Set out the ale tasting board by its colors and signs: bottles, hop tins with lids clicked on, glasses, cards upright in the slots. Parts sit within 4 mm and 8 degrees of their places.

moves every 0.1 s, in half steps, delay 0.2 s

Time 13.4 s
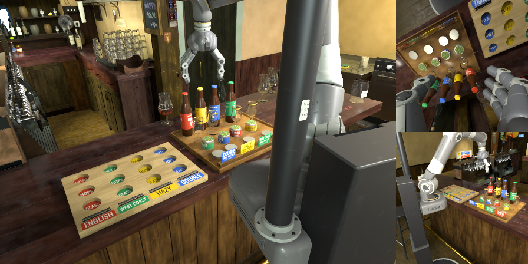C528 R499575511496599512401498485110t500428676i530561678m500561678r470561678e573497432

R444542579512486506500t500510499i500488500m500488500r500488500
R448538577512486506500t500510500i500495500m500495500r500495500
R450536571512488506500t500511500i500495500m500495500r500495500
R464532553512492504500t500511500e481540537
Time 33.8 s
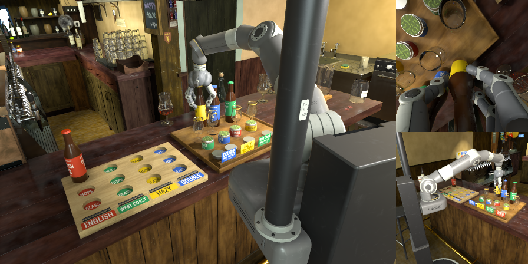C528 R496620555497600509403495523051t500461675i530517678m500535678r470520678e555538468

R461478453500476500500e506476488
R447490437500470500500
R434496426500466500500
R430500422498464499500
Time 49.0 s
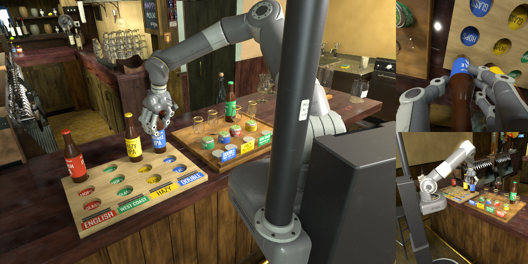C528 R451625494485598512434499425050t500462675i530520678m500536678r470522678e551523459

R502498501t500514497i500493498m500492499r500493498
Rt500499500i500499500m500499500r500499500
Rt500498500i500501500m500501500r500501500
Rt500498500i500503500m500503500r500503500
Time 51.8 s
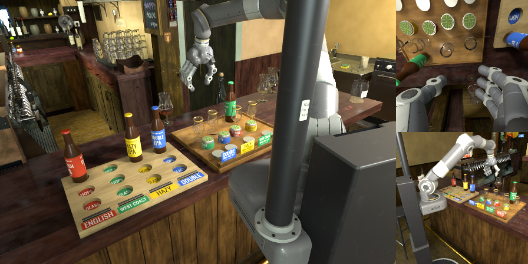C528 R498589538488597521411499455068t500453676i530544678m500545678r470544678e573513452

R576500572503520499500e512526520
R576500572503520499500
R577500575504518500500
R574500571504518500500
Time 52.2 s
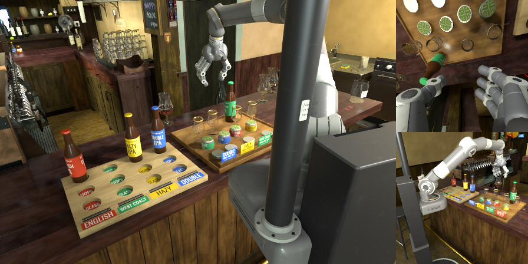C528 R515589554492597524405500469068t500453676i530544678m500545678r470544678e576518455

R571500567503518499500
R567500563503516499500
R548508547503510499500
R527514527503506499500
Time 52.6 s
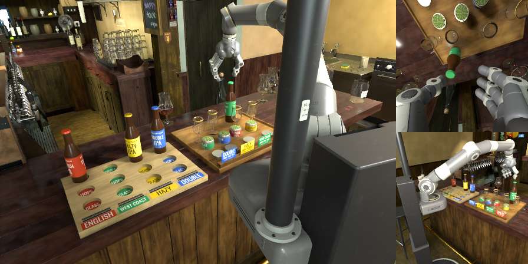C528 R532589570495596526402500482068t500453676i530544678m500545678r470544678e575525461

R511508510
hold
hold
R500500500
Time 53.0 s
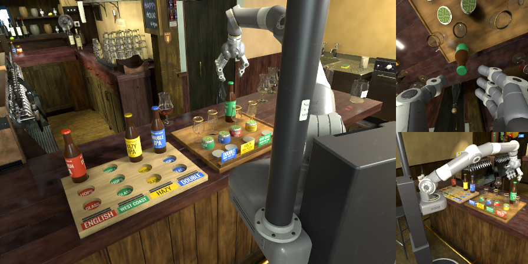C528 R537591575496596527401500486068t500453676i530544678m500545678r470544678e574530464

hold
hold
R500516500
R500536500
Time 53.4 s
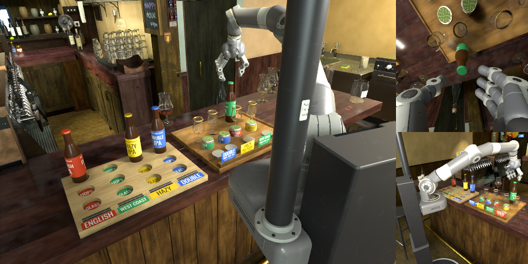C528 R537591575496596527401500486068t500453676i530544678m500545678r470544678e574530464

R500558500e521516506
R500572500
R500582500
R501582498
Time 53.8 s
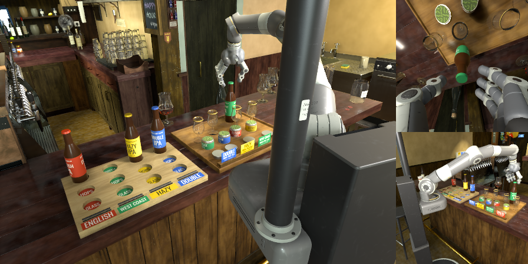C528 R537601575496596527401500486068t500453676i530544678m500545678r470544678e576531465

R501580498
R500572500t500504500i500497500m500497500r500497500
R500558500t500505500
R498538499t500503500m500497500e510520507
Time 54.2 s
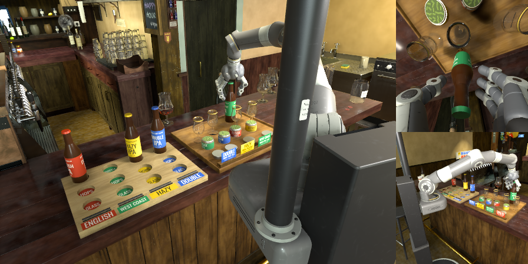C528 R537619575496596527401500486068t500453676i530544678m500545678r470544678e579537467

R499518497t500506499i500496499m500496499r500496499e507512504
Rt500501500i500499500m500499500r500499500
R502498501t500499500
Rt500498500
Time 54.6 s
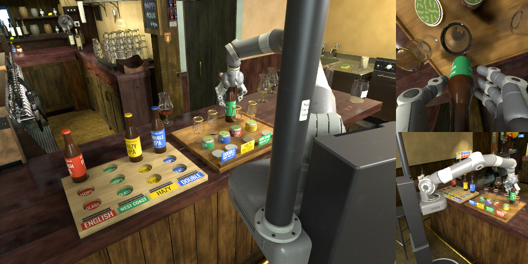C528 R537626575496596527401500486060t500458675i530540678m500541678r470541678e581541469

Rt500504500i500496500m500496500r500496500
Ri500495500m500495500r500495500
Ri500495500m500495500r500495500
Rt500499500i500495500m500495500r500495500
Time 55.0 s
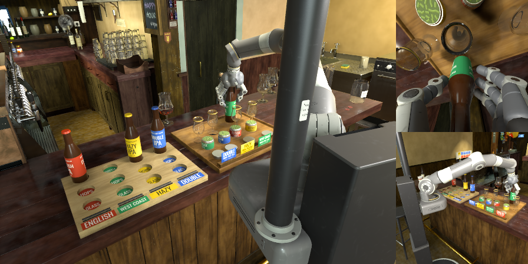C528 R537626575496596527401500486058t500458676i530539678m500540678r470540678e581541469

Ri500495500m500500499r500495500
Rt500499500i500495500r500495500
Ri500495500m500501500r500495500
Ri500495500r500495500
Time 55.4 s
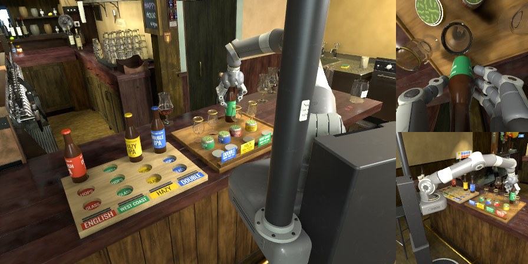C528 R537626575496596527401500486056t500458676i530533678m500538678r470534678e581541469

Ri500495500r500495500
Ri500495500r500495500
Ri500495500r500495500
Ri500495500r500495500
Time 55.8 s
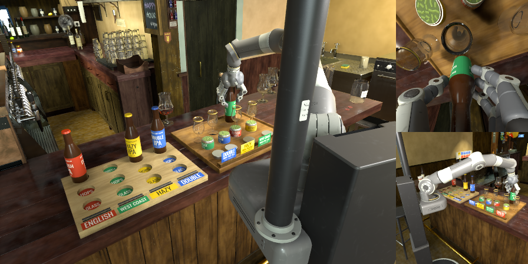C528 R537626575496596527401500486057t500458676i530528678m500539678r470528678e581541469

Ri500495500r500495500
Ri500495500r500495500
Rt500501500i500499500m500499500r500499500
Rt500511498i500496498m500494499r500496498
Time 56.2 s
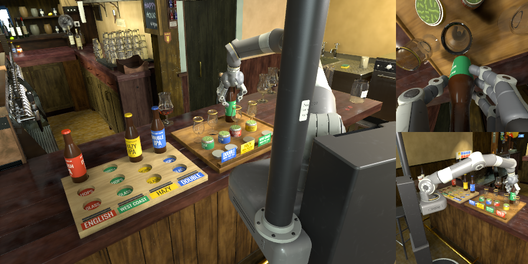C528 R537626575496596527401500486057t500458676i530523678m500539678r470523678e581541469

Rt500522495i500491497m500489498r500491497
Rt500529492i500487495m500486497r500487495
Ri500487495r500487495
Rt500527492i500484495m500485497r500485495
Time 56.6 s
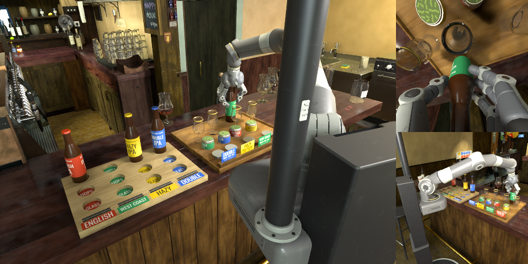C528 R537626575496596527401500486052t500461675i530522678m500536678r470522678e581541469

Rm500484497
hold
hold
R500478500
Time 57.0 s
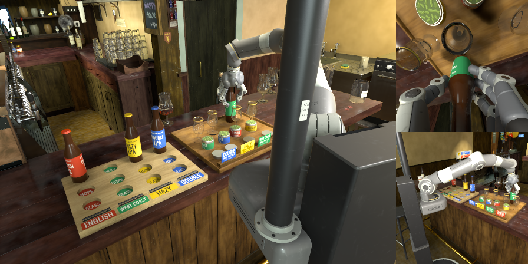C528 R537626575496596527401500486051t500462675i530522678m500536678r470521678e581541469

R500454500
R500424500
R499402497
R498390499
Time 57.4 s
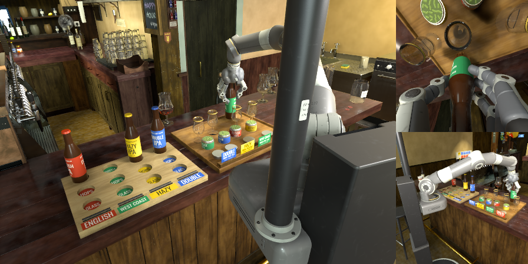C528 R537620576496596527401500486051t500462675i530522678m500536678r470521678e580539468

R496390496
R482398486500498500500e479470489
R463412477500494500500e480472486
R438448459500488500500e485468481
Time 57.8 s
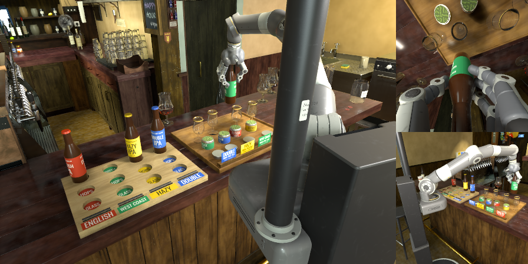C528 R536596575496596528401500486051t500462675i530522678m500536678r470521678e576531464

R417484447500484500500e490466479
R409504441500482500500e493472483
R410510439500482500500e491478487
R412512440500482500500e486482488
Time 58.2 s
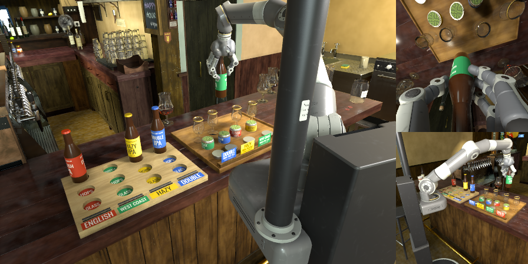C528 R521587565493596527403500476051t500462675i530522678m500536678r470521678e573524460

R409510441500482500500e482484491
R409510441498482499500
R409510441499482502500
R410510439499484502500
